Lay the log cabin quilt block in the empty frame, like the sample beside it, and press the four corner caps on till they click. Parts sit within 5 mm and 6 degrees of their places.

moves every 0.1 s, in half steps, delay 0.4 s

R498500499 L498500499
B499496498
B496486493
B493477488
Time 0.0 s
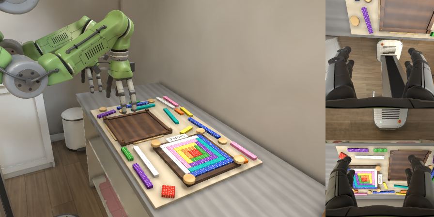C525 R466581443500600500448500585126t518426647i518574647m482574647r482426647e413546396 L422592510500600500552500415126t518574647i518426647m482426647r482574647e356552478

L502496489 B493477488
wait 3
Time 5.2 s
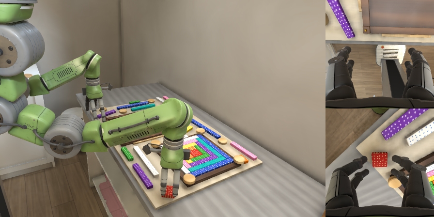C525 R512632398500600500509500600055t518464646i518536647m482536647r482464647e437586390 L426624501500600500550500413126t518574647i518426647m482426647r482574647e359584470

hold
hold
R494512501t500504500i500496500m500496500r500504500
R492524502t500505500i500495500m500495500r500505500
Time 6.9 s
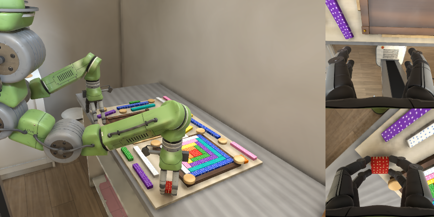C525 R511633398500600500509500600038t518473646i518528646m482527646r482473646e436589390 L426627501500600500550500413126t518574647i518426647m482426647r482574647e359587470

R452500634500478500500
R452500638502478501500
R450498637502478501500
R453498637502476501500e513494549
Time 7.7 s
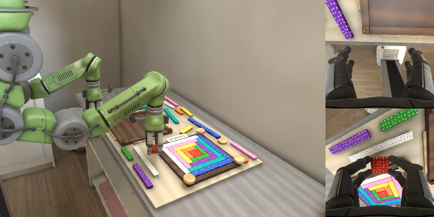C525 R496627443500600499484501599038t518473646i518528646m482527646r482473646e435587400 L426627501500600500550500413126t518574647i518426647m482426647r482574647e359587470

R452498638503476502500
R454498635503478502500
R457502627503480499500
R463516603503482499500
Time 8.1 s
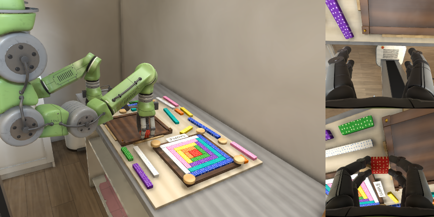C525 R486627471501600499468501595038t518473646i518528646m482527646r482473646e437585413 L426627501500600500550500413126t518574647i518426647m482426647r482574647e359588470

R475528574503486499500
R486532539
R496528514
R500516500
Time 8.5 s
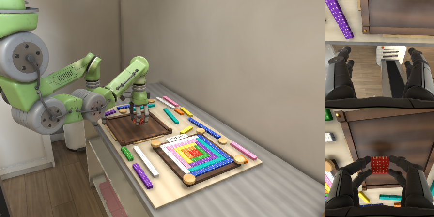C525 R478627495500600499456501590038t518473646i518528646m482527646r482473646e440581431 L426627501500600500550500413126t518574647i518426647m482426647r482574647e359588470

hold
hold
R501500498
hold
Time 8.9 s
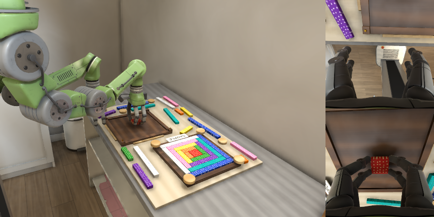C525 R474634506500600499450501587038t518473646i518528646m482527646r482473646e440581438 L426627501500600500550500413126t518574647i518426647m482426647r482574647e359588470

R499500497t500508498i500488497m500489497r500512497
R499506494t500503499i500496499m500496499r500504499
R500512493498500499500t500499500i500501500m500501500r500499500
R501514496
R499508497498498499500
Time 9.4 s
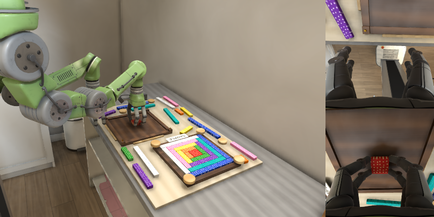C525 R475634506500600500450500587038t518473646i518528646m482527646r482473646e440582438 L426627501500600500550500413126t518574647i518426647m482426647r482574647e359588470

Rt500501500i500499500m500499500r500501500
R499498497500500500500
R499484497
R499468497i500498500m500498500r500502500
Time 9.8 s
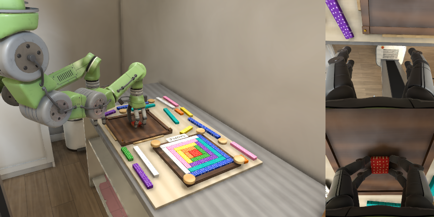C525 R475637505501600499450501587042t518472646i518529646m482529646r482471646e440583437 L426627501500600500550500413126t518574647i518426647m482426647r482574647e359588470

R499454497502500501500
R499452497t500502500
R499458497502500501500i500498500m500498500
R498470499t500502499i500497499m500497499r500502499
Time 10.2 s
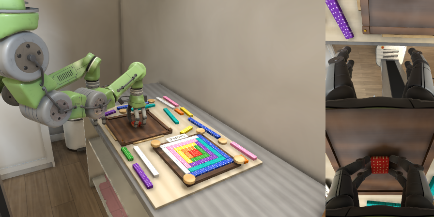C525 R475636505501600498450502587042t518472646i518530646m482529646r482471646e440582438 L426627501500600500550500413126t518574647i518426647m482426647r482574647e359588470

hold
Rr500503499
R499498497
hold
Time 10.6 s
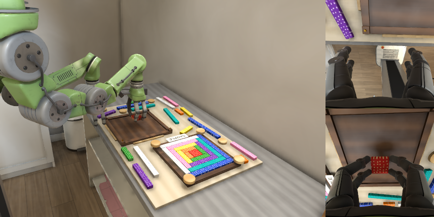C525 R475627505500600499450500587041t518472646i518529646m482529646r482471646e440579438 L426627501500600500550500413126t518574647i518426647m482426647r482574647e359588470

hold
Rt500503500i500497500m500497500r500503500 B500499501
B501499504
B503498507
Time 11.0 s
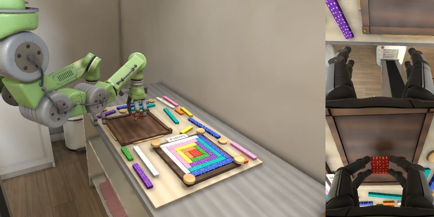C525 R475625505500600499450500587041t518472646i518529646m482528646r482471646e440578438 L426627501500600500550500413126t518574647i518426647m482426647r482574647e359588470

B504497509
Ri500496499r500504499 B504496511
Rm500496499 B505496513
B506495515
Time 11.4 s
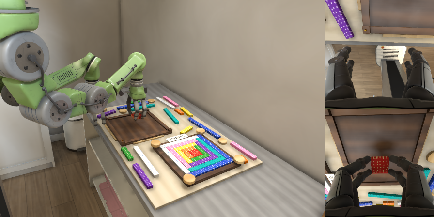C525 R474625505500600499449500586041t518472646i518529646m482529646r482472646e440578438 L426627501500600500551500414126t518574647i518426647m482426647r482574647e359588470

B506495517
Ri500496499 B506494518
Rt500503499m500496499 B507495518
B507494518
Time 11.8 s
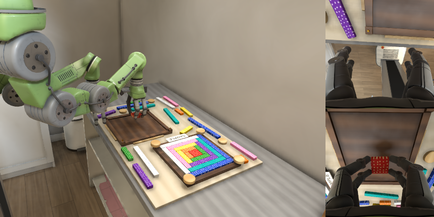C525 R474625509500600499447500585040t518472646i518529646m482528646r482472646e442578440 L426627503500600500553500415126t518574647i518426647m482426647r482574647e360588469

B507495517
B506495516
B506495515
Ri500495499 B505496513
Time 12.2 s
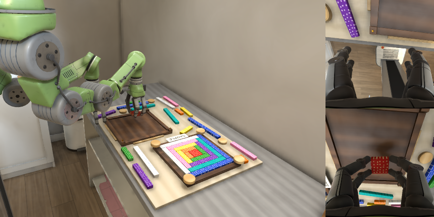C525 R473625513500600499442500582040t518472646i518529646m482528646r482472646e444578443 L425627505500600500558500418126t518574647i518426647m482426647r482574647e361588468

B504497511
Rm500495499 B503498508
B502498506
Rr500504499
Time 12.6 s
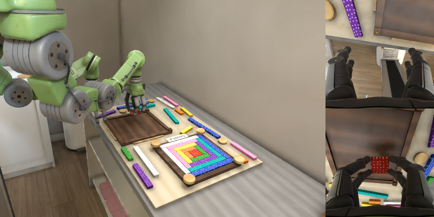C525 R472625517500600499439500579040t518472646i518529646m482528646r482472646e446578446 L424627507500600500561500421126t518574647i518426647m482426647r482574647e362588467

B500499502
Rt500503499 B501499503
B502498506
B503497508
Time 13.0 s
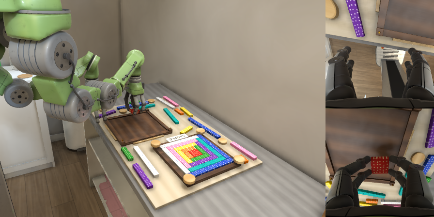C525 R471625519500600499437500578040t518472646i518529646m482528646r482472646e448578447 L424627507500600500563500422126t518574647i518426647m482426647r482574647e362588466

B504496511
B505496513
B506496515
Rr500505499 B506495516
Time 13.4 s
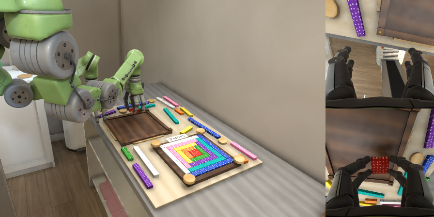C525 R471625520500600499436500577040t518472646i518529646m482528646r482472646e448578448 L423627508500600500564500423126t518574647i518426647m482426647r482574647e363588466

B506494517
Ri500494499 B506494518
B507495518
B507495517
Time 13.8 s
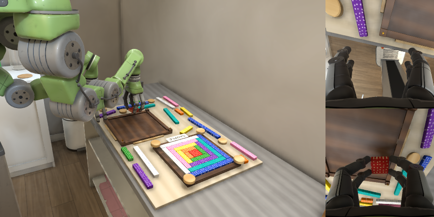C525 R470625523500600499433500574040t518472646i518529646m482528646r482472646e449578450 L423627509500600500567500425126t518574647i518426647m482426647r482574647e363588465

Rm500494498 B506495516
B505495515
B505496513
Rm500495499 B504497511
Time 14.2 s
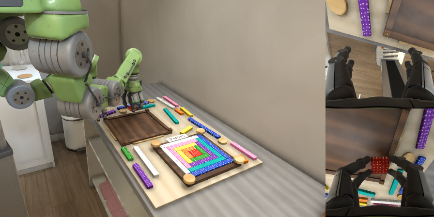C525 R468625526500600499430500571040t518472646i518528646m482528646r482472646e451578453 L422627511500600500570500429126t518574647i518426647m482426647r482574647e365588464

B503497508
Rt500504499 B502498505
hold
B501500502
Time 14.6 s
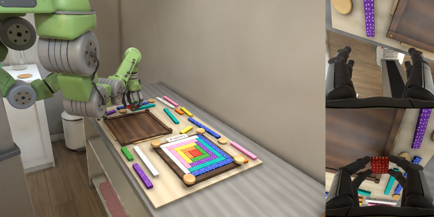C525 R466625530500600499427500568040t518472646i518528646m482528645r482472646e453578456 L421627512500600500573500432126t518574647i518426647m482426647r482574647e366588463

B501499503
B502498506
Rt500504500i500495499 B503497509
B504496512
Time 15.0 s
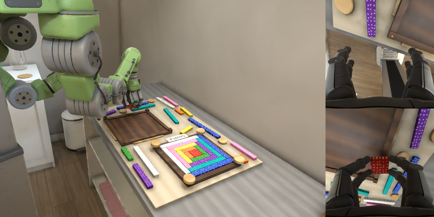C525 R466625531500600499426500567040t518472646i518528646m482528646r482472646e453578457 L421627513500600500574500433126t518574647i518426647m482426647r482574647e366588463

B505496514
Rm500495500 B506495515
Rt500504499r500506499 B506495516
B507494517
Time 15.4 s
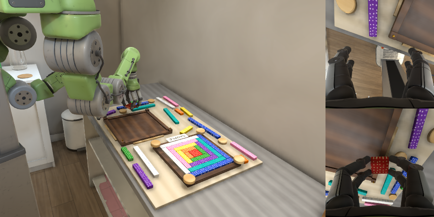C525 R465625533500600499425500566040t518472646i518528646m482528646r482472646e454578458 L420627513500600500575500434126t518574647i518426647m482426647r482574647e367588463

B507495518
Rm500494499 B507495518
B506495517
B506495516
